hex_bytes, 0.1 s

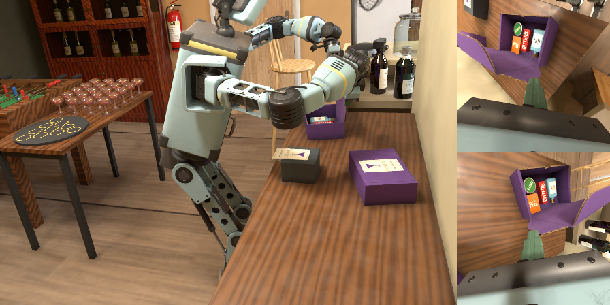R 381 505 1400, 5 83 56, 9 -56 82, 0. L 412 503 1731, -5 81 -58, 8 58 81, 0. Base. Camera 675, -4 43 90, 100 10 0

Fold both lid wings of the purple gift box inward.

8267FF807800800800FFF8287FA804800800800FFE800800800
